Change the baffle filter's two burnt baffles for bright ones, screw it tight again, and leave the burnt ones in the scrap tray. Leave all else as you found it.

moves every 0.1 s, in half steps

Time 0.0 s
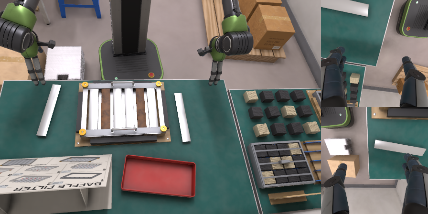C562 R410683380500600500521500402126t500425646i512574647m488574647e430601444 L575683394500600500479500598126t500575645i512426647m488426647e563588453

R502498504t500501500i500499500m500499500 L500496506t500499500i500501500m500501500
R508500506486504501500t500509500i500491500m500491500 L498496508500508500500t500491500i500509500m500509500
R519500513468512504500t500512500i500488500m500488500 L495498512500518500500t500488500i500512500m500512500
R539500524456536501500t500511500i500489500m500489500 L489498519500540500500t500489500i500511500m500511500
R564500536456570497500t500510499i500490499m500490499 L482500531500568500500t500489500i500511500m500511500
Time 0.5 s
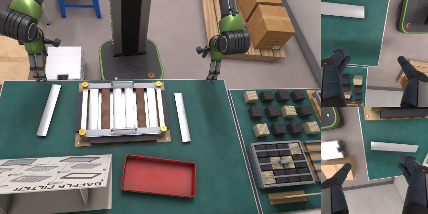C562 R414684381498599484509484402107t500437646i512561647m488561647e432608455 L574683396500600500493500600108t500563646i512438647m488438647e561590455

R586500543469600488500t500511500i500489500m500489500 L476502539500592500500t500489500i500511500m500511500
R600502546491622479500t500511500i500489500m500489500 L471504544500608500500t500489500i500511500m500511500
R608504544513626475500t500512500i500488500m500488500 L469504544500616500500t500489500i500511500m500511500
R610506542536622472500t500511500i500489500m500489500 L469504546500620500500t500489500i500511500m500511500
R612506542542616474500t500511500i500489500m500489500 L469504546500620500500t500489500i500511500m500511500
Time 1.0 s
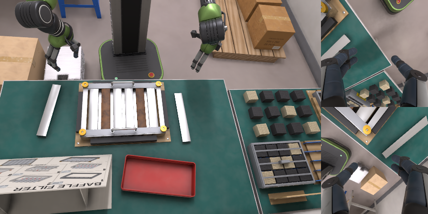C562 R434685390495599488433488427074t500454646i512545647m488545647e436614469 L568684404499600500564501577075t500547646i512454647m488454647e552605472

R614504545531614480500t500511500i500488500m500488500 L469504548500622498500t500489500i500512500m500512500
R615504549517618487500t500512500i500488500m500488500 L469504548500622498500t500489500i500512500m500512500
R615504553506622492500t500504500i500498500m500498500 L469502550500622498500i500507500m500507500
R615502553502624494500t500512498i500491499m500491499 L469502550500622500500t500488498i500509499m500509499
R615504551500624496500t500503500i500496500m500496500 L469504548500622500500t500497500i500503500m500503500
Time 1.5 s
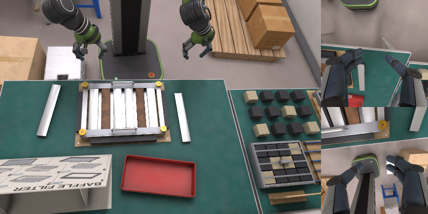C562 R457686399498600501400498500048t500468645i512533647m488533647e440618483 L562685413499600501600501502046t500531645i512468647m488468647e548616495

R614504547498622496500t500513497i500490498m500490498 L471504546498622500500t500489497i500509498m500509498
R608506544496616498500t500527490i500477494m500477494 L469506544498622500500t500476492i500520495m500520495
R594504537496600498500t500499500i500500501m500500501 L469504544498618500500t500501500i500501500m500501500
R573502528496578496500i500505502m500505502 L472504542498614500500
R549500517496552496500 L476502537498598500500
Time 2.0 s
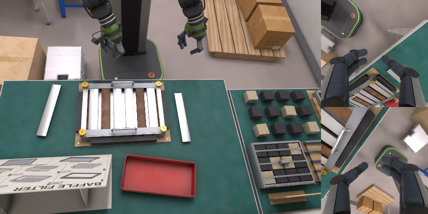C562 R474687407499600501422498562030t500477643i512524646m488524646e440619500 L556687421499600501574501432032t500524644i512476646m488476646e548619517

R527500510 L482502529496576500500
Ri500502500m500502500 L487500519496550500500t500502501
R504500502498504500500 L493500510498528500500i500499500m500499500
Li500499500
hold
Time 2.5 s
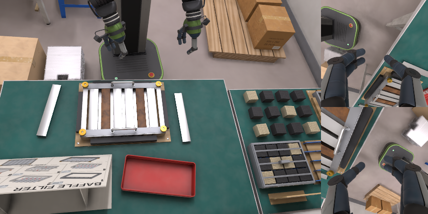C562 R478687408500600500430500572043t500469645i512529647m488529647e439619502 L553687424500600500545500410043t500531646i512471646m488471646e549619525

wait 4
L498498504
R498498504
hold
L500498504
hold
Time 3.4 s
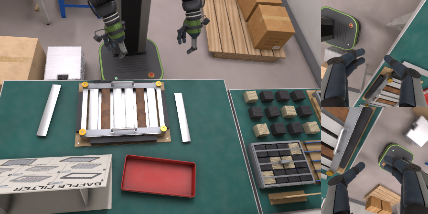C562 R478687408500600500430500572043t500469645i512529647m488529647e439619502 L553687425500600500544500410043t500531646i512471646m488471646e549619526

hold
L500500502
R500500502
B504499499
B512497497
B521494496
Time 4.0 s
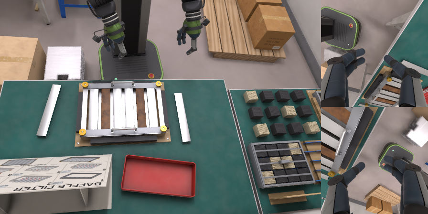C562 R477686406500600499431500572043t500469645i512529647m488529647e439619500 L553686422500600500544500410043t500531646i512471646m488471646e548619523

B530491494
R498504492502500500500 B537489493
B543487491
B548486490
B553485489
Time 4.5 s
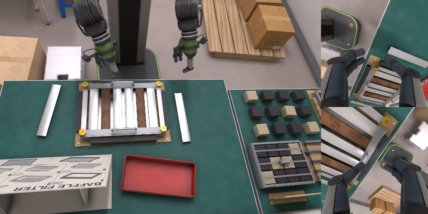C562 R471687381500600500433500574043t500469645i512529647m488529647e436619480 L547687395500600500541500409043t500531646i512471646m488471646e546619500

B555484489
B556483489
B557484488
B556484488
B553484489
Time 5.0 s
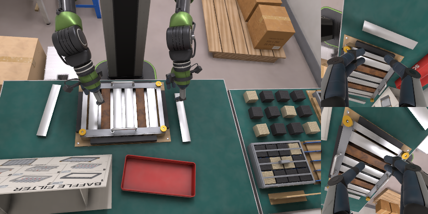C562 R461687350500600501436500577043t500469645i512529647m488529647e432619450 L538687360500600500537500407043t500531646i512471646m488471646e542619465

B549485490
B545488491
B538489492
B531491494
B523493495
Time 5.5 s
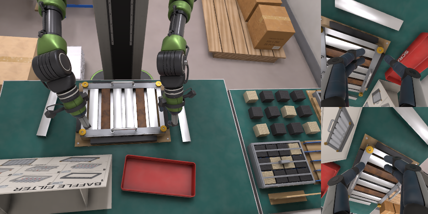C562 R454687329500600501439500579043t500469645i512529647m488529647e427619429 L531687337500600500534500406043t500531646i512471646m488471646e538619440

B515496497
hold
hold
hold
hold
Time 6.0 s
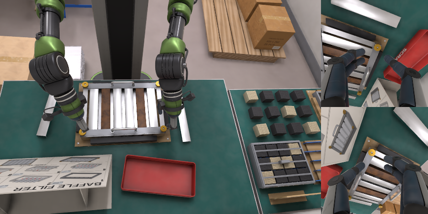C562 R453687327500600500439500579043t500469645i512529647m488529647e426619425 L530687335500600500534500406043t500531646i512471646m488471646e537619436

hold
hold
hold
hold
hold
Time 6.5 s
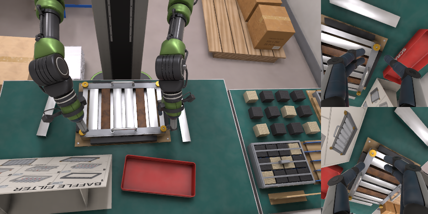C562 R453687326500600500439500579043t500469645i512529647m488529647e426619425 L530687334500600500534500406043t500531646i512471646m488471646e537619436

hold
hold
hold
hold
hold
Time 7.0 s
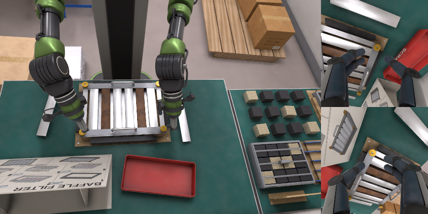C562 R453687327500600500439500579043t500469645i512529647m488529647e426619425 L530687334500600500534500406043t500531646i512471646m488471646e537619436

hold
hold
hold
hold
R500512500 L500512500
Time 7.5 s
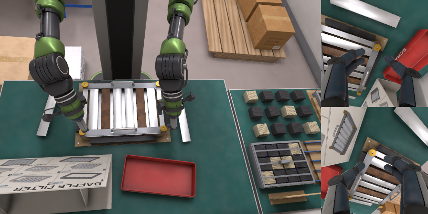C562 R453687327500600500439500579043t500469645i512529647m488529647e426619425 L530687335500600500534500406043t500531646i512471646m488471646e537619436

R500530496 L500530496
R500554492 L502556492
R501574488500502500500t500502501i500498500m500498500 L503574488500502500500t500497500i500502500m500502500
R501580490t500506499i500494499m500494499 L503580490t500493498i500505499m500504499
R500572492498502500500t500502501i500498500m500498500 L500574494t500498500i500502500m500502500
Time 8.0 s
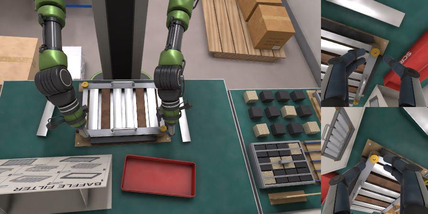C562 R453698325500600501439499579040t500471645i512528647m488528647e427619420 L531698333500600501533501406039t500529645i512472646m488472646e537619432

R500554498t500508498i500492498m500492498 L500554498498500500500t500491498i500506499m500506499
R500534500t500499500i500501500m500501500 L500536502t500502501i500499501m500500501
R500518502
Rt500496501
Li500499500
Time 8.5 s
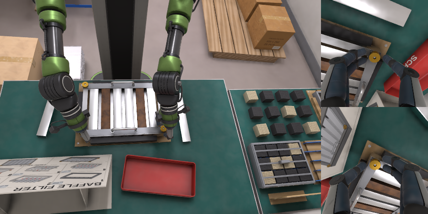C562 R453706324500600500440500580037t500472645i512526646m488526646e427619418 L531706332500600500533500406037t500528646i512473647m488474647e536619429

Rt500503500i500496500m500496500 Lt500495500i500504500m500504500
Rt500504500 Li500505500m500505500
Rt500505500 Li500505500m500505500
Rt500504500i500496500m500496500 Lt500495500i500505500m500505500
Rt500504500i500496500m500496500 Lt500495500i500505500m500505500
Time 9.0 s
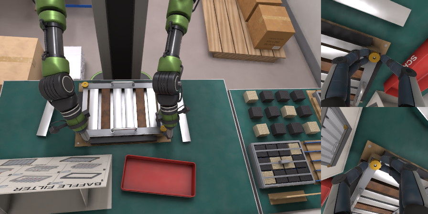C562 R454706324500600500440500580027t500477645i512522646m488522646e427619418 L531706332500600500533500406025t500522646i512479647m488479647e536619429

Rt500504500i500496500m500496500 Lt500495500i500505500m500505500
Rt500504500i500496500m500496500 Lt500495500i500505500m500505500
Rt500504500i500496500m500496500 Lt500500499i500505500m500505500
Rt500504500i500496500m500496500 L500500502t500501500i500505500m500505500
Rt500499500i500496500m500501500 Lt500494498i500503499m500503499
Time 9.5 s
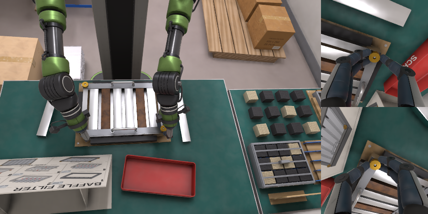C562 R453706324500600500440500580018t500482646i512516646m488518647e427619418 L531706332500600500533500406019t500521646i512484647m488485647e536619429

Rt500499500i500496500 Lt500483494i500510496m500510496
Rt500505498i500497499m500496499 Lt500474488i500516492m500516492
Rt500516494i500491496m500488496 Lt500472486i500519491m500518491
Rt500516494i500489496m500487496 Lt500474487m500518492
Rt500516493i500487495m500486495
Rt500517493i500486495m500485495
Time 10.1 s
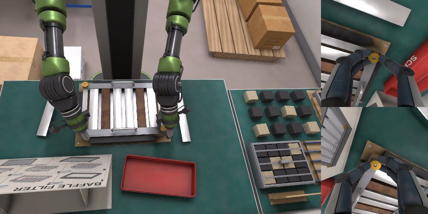C562 R454706324500600500440500580015t500484644i512515646m488517646e427619418 L531706332500600500533500406014t500517645i512485646m488487646e536619429

hold
Rt500519491i500485493m500483493
Rt500522489i500483492m500482492
Rt500524488i500481491m500480491
Ri500482492
Rt500523489m500481492
hold
R500496502
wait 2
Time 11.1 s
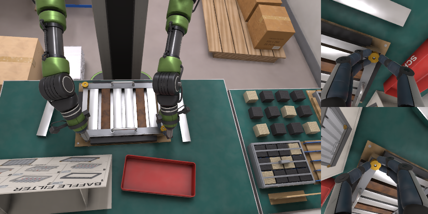C562 R454706324500600500440500580014t500484644i512514646m488516646e427619418 L531706332500600500533500406014t500517645i512485646m488487646e536619429

R502496502500468500500 L500498502500470500500
R502496504500434500500 L500498502500436500500
R502496504500400500500 L500498502500400500500
R502496504500376498500 L500498504500376500500
R502496504498364498500 L502496504500362498500
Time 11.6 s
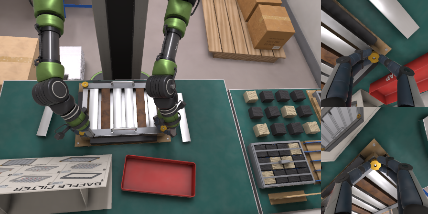C562 R454706325499600501411499545014t500484644i512514646m488516646e428619412 L531706332499600501571501429013t500517645i512486646m488487646e535619424

R502494502498358496500 L502496504500356496500
R500496502500356498500 L500496504500354496500
R500496502500356498500 L500496504500354496500
R500496502502356498500 L500496504500354498500
R498496502502356500500 L500496506502356498500
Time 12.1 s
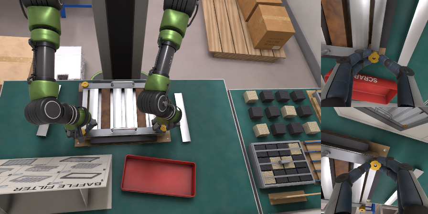C562 R454706325500600499414499449014t500484644i512514646m488516646e430616396 L531706332499600499598501522013t500517644i512486646m488487646e531616407

R498496502502356500500 L498496506502356498500
R498496502502356500500 L498496504504356500500
R498496502502356500500 L496496504504354500500
R498496500500356500500 L496496504502354500500
R498496500500356502500 L496496504502354500500
